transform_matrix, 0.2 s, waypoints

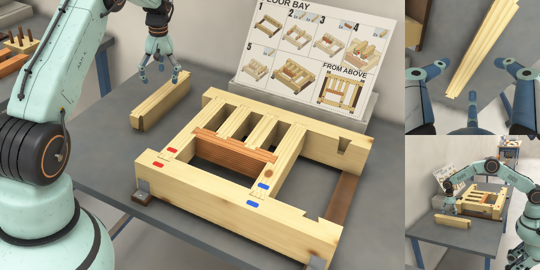R 595 122 135, -1 -1 -100, 0 100 -1, 91, tips 0 -54 146, 46 27 146, -46 27 147. Base. Camera -373 -542 823, 69 36 -62, 48 -88 3
matrix: -1.000 0.002 -0.008 0.595 0.003 1.000 -0.012 0.122 0.008 -0.012 -1.000 0.135; gripper: 0.091; thumb: 0.000 -0.054 0.146; index: 0.046 0.027 0.146; middle: -0.046 0.027 0.147
base: 0.000 0.000 0.000

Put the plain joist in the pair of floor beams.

matrix: -1.000 0.002 -0.002 0.598 0.002 1.000 -0.006 0.129 0.002 -0.006 -1.000 0.111
